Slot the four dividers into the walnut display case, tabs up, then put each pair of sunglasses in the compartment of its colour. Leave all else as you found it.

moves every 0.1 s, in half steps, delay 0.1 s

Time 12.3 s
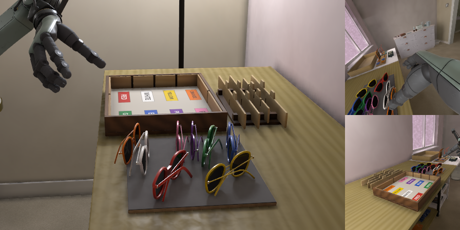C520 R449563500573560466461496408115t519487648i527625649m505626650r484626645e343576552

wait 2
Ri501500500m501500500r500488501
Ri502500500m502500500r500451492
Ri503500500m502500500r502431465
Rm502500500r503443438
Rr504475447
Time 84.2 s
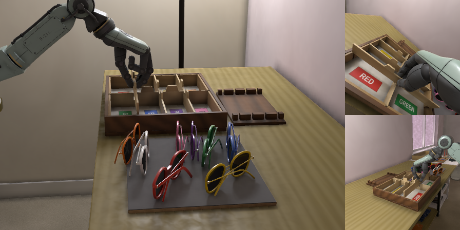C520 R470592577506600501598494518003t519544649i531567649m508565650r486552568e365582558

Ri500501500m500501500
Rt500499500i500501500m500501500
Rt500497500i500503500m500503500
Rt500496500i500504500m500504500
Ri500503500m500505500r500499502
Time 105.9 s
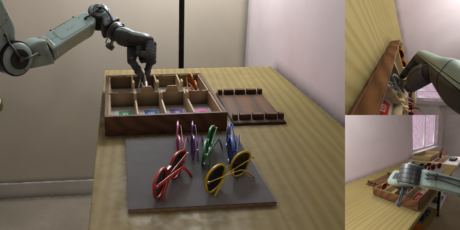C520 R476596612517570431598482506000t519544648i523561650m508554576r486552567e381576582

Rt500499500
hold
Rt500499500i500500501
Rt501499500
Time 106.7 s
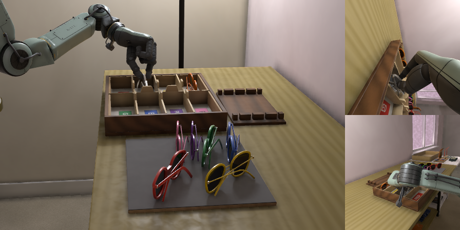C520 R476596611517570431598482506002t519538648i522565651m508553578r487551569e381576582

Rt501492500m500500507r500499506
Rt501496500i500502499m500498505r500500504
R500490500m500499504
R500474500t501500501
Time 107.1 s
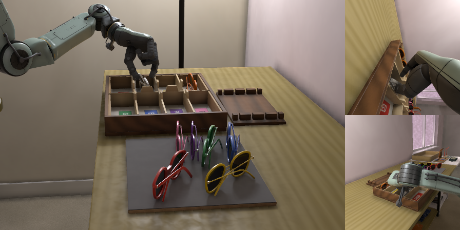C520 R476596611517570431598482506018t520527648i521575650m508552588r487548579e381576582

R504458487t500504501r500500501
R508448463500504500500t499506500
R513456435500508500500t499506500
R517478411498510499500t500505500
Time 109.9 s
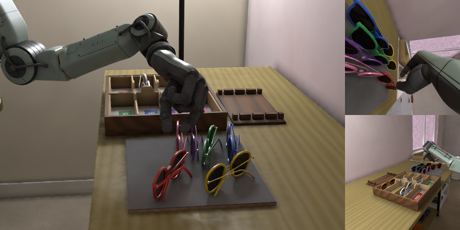C520 R501586473477568431587481453007t520537649i521575650m508552590r487548580e405570545

R505526491
R502514501
hold
hold
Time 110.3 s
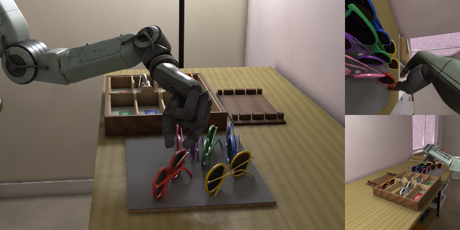C520 R502591468477568431586480453007t520537649i521575650m508552590r487548580e406570544

hold
R501510503t499504500i500497500
R500520506500498500500t499505500i500495500
R499522504t500505500
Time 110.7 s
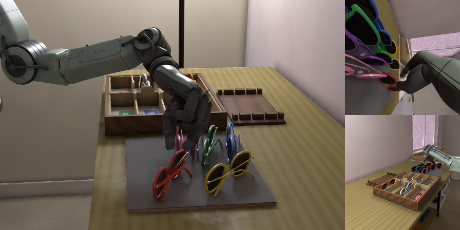C520 R502592469478568431586480453004t519539649i521574650m508552590r487548580e405570544

R499520502t500505500i500495500
R500512500t500505500i500495500
Rt500505500i501495500
Rt500505500i501494500
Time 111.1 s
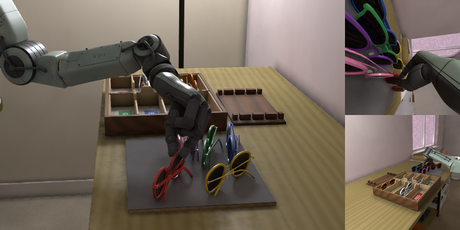C520 R502596469478568430586480454000t519546649i522567650m508552590r487548580e404571544

Rt500502499i500498499
Rt501505498i501494498m500500498r500500499
R500498500t501509497i501491496m500499496r500500496
R500490500t502512496i501493497
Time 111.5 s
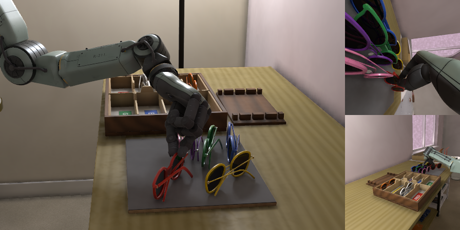C520 R502595469478568430586480454000t519545649i522563650m508552588r487548579e404571544

R500474500t502513496i501495497m500500496r500500496
R500452500t502512496m500500496r500500497
R500434500m500500496r500500497
R500432500i501491496m500500496r500501497
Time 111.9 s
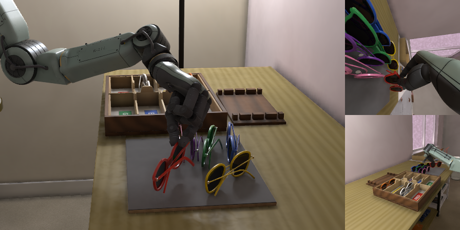C520 R502588469478568430586480454000t519548648i522565650m508552583r487548574e405570544

R500444500
R500468500t502507498m500500496r500501497
hold
Rt501507498m500501497r500501497
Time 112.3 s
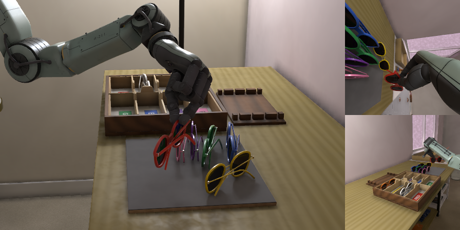C520 R502578469478568430586480454000t519549648i522566650m508552578r486550570e408569543

R500500500
R499496502
R497486510t502508497m500501499r500501499
R493476523500498500500
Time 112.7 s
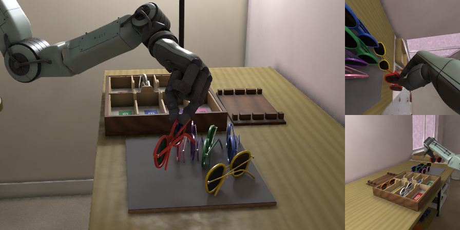C520 R502577470478568430586480454000t519548648i522565650m508553576r486550568e408569543

R483478551500494500500
R475488578499492502500
R468494593499492502500
R466498596501492503500
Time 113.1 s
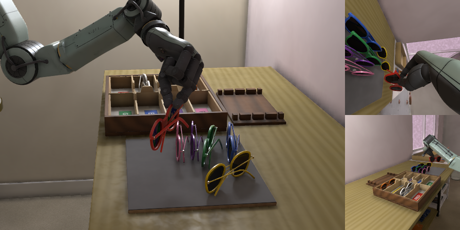C520 R497573485482568429589480459000t519548648i522565650m508554576r486551567e401573550

R466500598501492503500
R466500598501492503500
R465500600501490503500
R465500600499490502500
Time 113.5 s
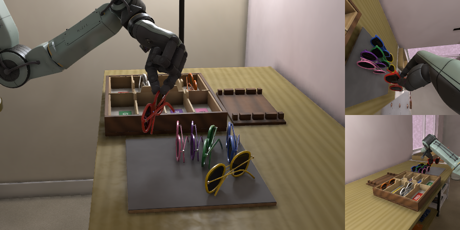C520 R489573507487569428592482466000t519548648i522565650m508554576r486551567e391577557

R466498598499492504500
R468498599501492504500
R468500599501492503500
R467500601501492503500
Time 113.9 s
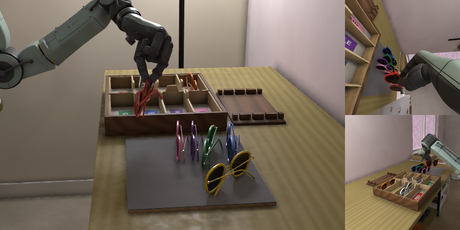C520 R482573529491568427595483473000t519548648i522565650m508554576r486551567e384579562

R465500600501490503500
R468498599501490503500
R468498599501492503500
R467500601501492503500
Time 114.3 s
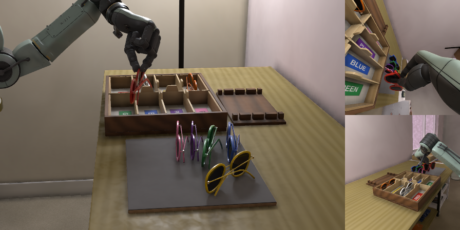C520 R475573551496568427597484480000t519548648i522565650m508554576r486551567e379579566

R465500600501492503500
R465498600501492503500
R468498599501490503500
R468500599501490503500
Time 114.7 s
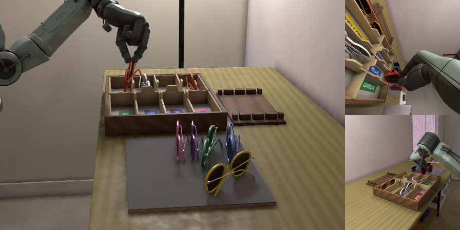C520 R467572573501568427598485487000t519548648i522565650m508554576r486551567e378579571

R467500601501492503500
R467498601501492503500
R468498599499490502500
R468502597501490503500
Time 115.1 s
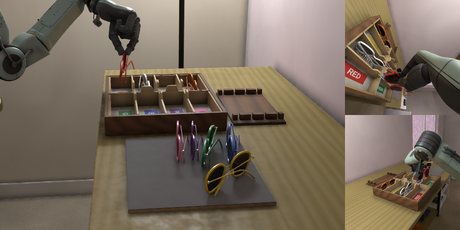C520 R460572595506568427599486495000t519548648i522565650m508554576r486551567e378578579

R473520584501492503500
R479542563
R489558534501498503500
R496566511
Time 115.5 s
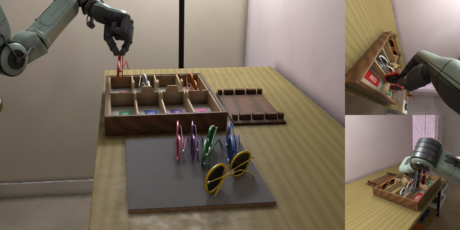C520 R456580609508568427599487499000t519548648i522565650m508554576r486551567e377577583

R500566500
R500562500
R500548500
R500530500
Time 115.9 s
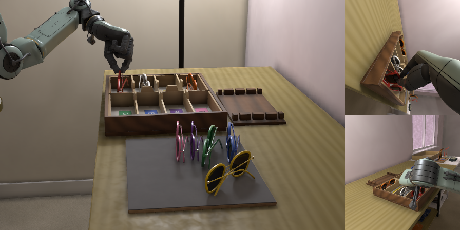C520 R456592609508568427599487499000t519548648i522565650m508554576r486551567e375578580

R500514500
hold
hold
Rt501506499i501493498
Rt500502499i500498499
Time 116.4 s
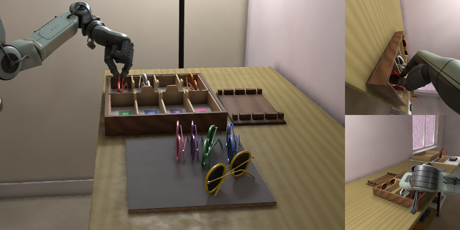C520 R456595609508569428599487499000t519548648i522566650m508554576r486551567e374578579

Rt500499500i500501500
hold
Rt500499500i500501500
hold
Rt501497500i500503500
Rt501492500i499507500m500499503r500499503
Rm500499505r500497507
Rm500497507r500498509
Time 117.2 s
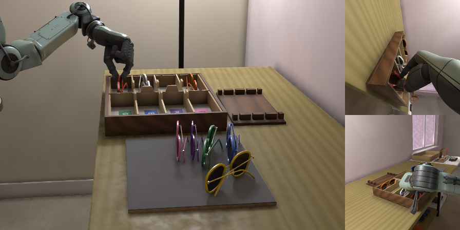C520 R456595609508569428599487499000t520543648i522570650m508553576r486551568e374578579

Rm500500508r500499507
Ri500501500r500500505
R500496500m499502504
R500482500t500499501m499500503r500500502
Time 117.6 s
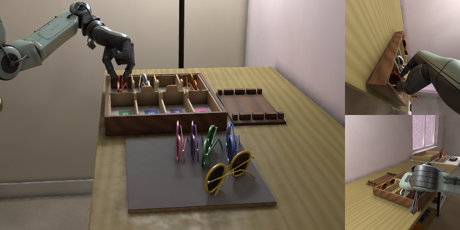C520 R456595609508569428599487499006t520538648i521574650m508553586r487549578e374578579

R503464497
R516452476500502500500m500500502
R531452451499504497500
R544470428499506497500
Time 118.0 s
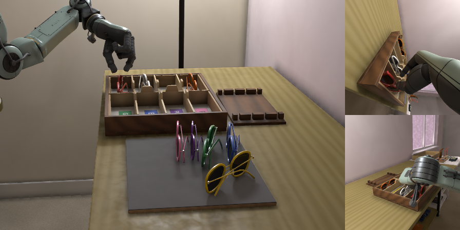C520 R457588607508569428599487498007t520537649i521575650m508552589r487549580e375578579

R553490414501508498500
R557498409501508498500
R557498409499508497500
R554500411499508497500
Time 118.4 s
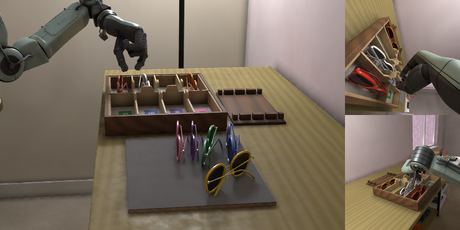C520 R468584589504569428599486493007t520537649i521575650m508553589r486549580e378579575

R555500411499508497500
R557500409499506497500
R557500409497506497500
R557500409499508496500
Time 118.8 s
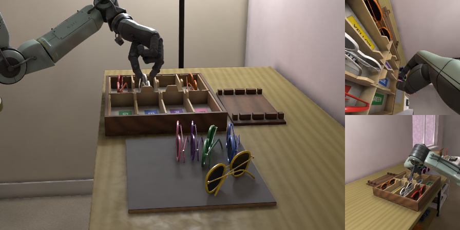C520 R480584569500569427598485486007t520537649i521575650m508553589r486549580e382578570

R556500411499508496500
R556500411499506497500
R557500409499506497500
R557500409499508496500
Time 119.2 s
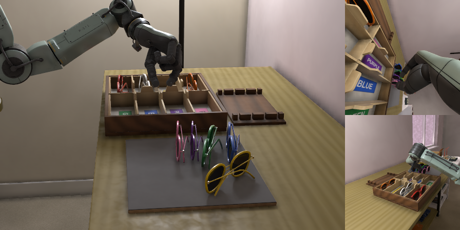C520 R493584549497568427597484480007t520537649i521575650m508553589r486549580e388577567

R556500411499508497500
R556500411499506497500
R557500409499506496500
R557500409499506496500
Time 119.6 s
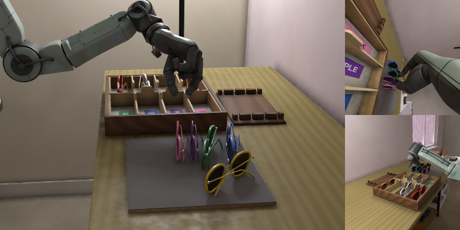C520 R505584529493568427595483474007t520537649i521575650m508553589r486549580e398574563

R556502411501506498500
R554510419501506498500
R546518431499506497500
R529528457
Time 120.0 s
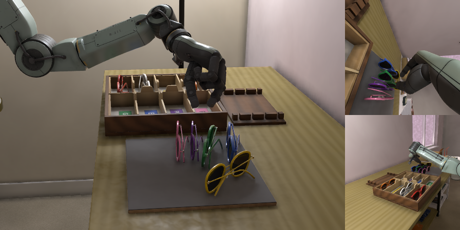C520 R517584509489568428593481469007t520537649i521575650m508553589r486549580e410568557

R512532483
R503522499
R499508502501500498500
hold
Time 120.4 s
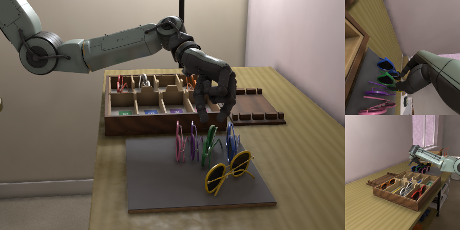C520 R521590503489568428593481467007t520537649i521575650m508553589r486549580e413567555

hold
R499514502500498500500t500505500i500497500
R498526506500496500500t500506500i500496500
R499526504500496500500t500506499i500495500
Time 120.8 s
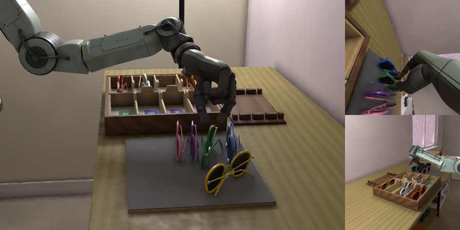C520 R521592503490568428593480468004t520540649i521573650m508553589r486549580e412568555

R499520502t500506499i501495500
R500512500t500505500i501495500
Ri501495500
Rt499503500i500495500
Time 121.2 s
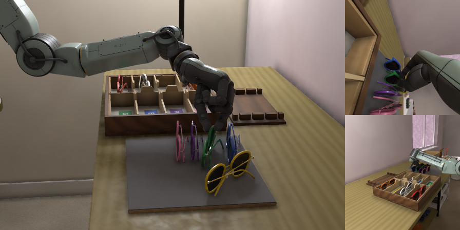C520 R521596504491568428593480469000t520546649i522567650m508553589r486549580e411568555

Rt500501499i500498499
Rt501505498i501495498m500500499r500500498
R498498499t501510497i501492497m500500496r500500496
R498488499t501510497i501491497
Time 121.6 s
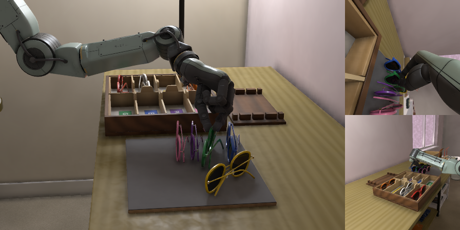C520 R521596504491568428593480469000t520547648i522566650m508553589r486549578e411568555

R500474500t501510497m500500496r500500496
R502452501i502490497m500500496r500500497
R500436500m500500496r500500497
R500434500m500500496r500501497
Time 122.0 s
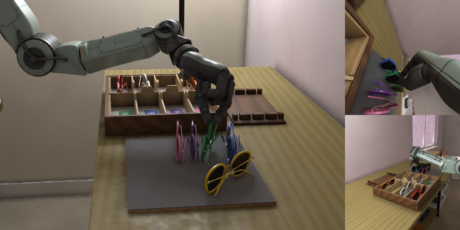C520 R521588504491568428593480469000t520548648i522565650m508553583r487549574e412567555

R500444500
R500466500m500500497r500501497
Rm500500497r500501497
hold
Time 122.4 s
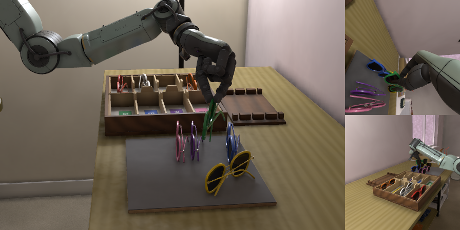C520 R521578504491569428593480469000t520548648i523565650m508553579r486550571e414566555

Rm500501498r500501498
R499498502
R493486508
R481476519500496500500
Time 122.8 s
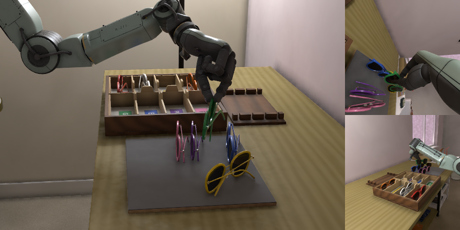C520 R520578504491568428593480469000t520548648i523565650m508554576r486551568e414566555

R459480541500492500500
R437488564500490500500
R427494575499490502500
R424498578499488502500
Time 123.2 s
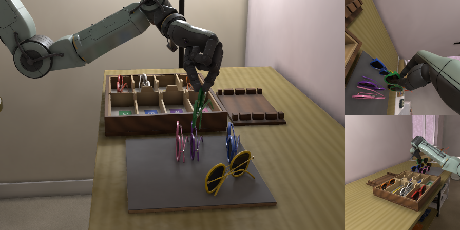C520 R512574513495569427595480474000t520548648i523565650m508554576r486551567e406571558

R424500578499488502500
R423500580499488502500
R423498580499490502500
R423498580501490504500
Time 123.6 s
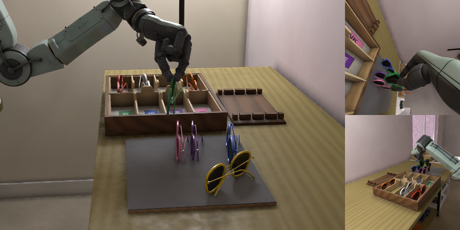C520 R494573532503568427597480485000t520548648i523565650m508554576r486551567e385578562

R423500580501488504500
R424500578501488503500
R422498578499490502500
R424502578499490502500
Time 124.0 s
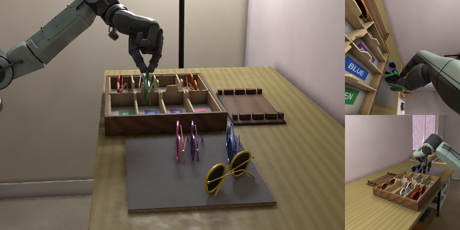C520 R479573548508568427598481494000t520548648i523565650m508554576r486551567e375580563

R433516571501490503500
R443534557501492503500
R465554535501496503500
R487568513
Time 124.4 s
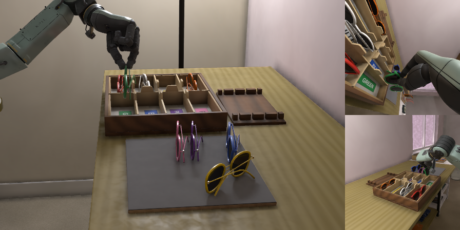C520 R464576563514568428598481501000t520548648i523565650m508554576r486551567e363582559

R499572502499500502500
R501568503
R499552502
R500532500
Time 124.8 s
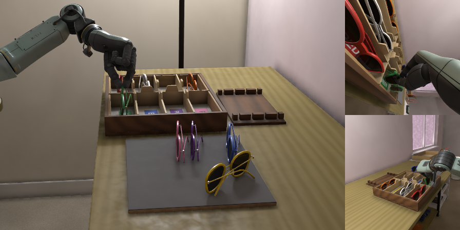C520 R463593565514568428598482502000t520548648i523565650m508554576r486551567e357582555

R500516500
hold
Rt503510497r500501500
hold
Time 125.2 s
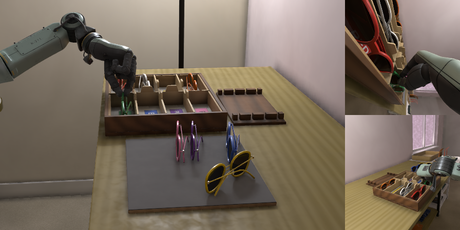C520 R463595565514568428598482502000t519548648i523565650m508554576r486551567e357582555

Rt502507498i501493498
Rt500502499i500498499r500499500
Rt499500500i500501500
Rt500499500
Ri500501500
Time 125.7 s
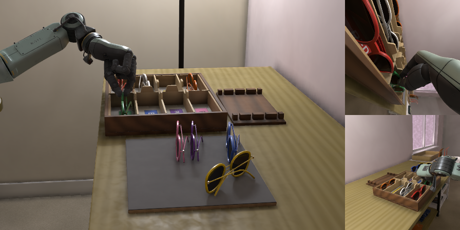C520 R463595565514568428598482502000t519547648i522566650m508554576r486551567e357582555

Rt501499500i500501500
Rt501497500i500503500
Rt501493500i499506500m500499503r500499503
Rt500492500i498507500m500498505r500499506
Rt500495500i499505500m500497506r500499508
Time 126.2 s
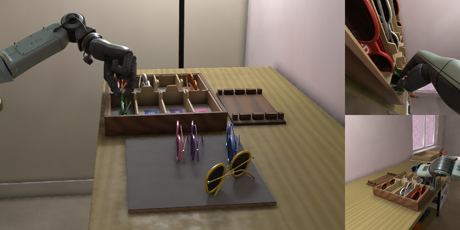C520 R463596565514568428598482502000t520543649i522569650m508554577r486551568e357582555

Rm500500507r500499507
Rr500499506
R500496500m500502504
R500480500m500500503
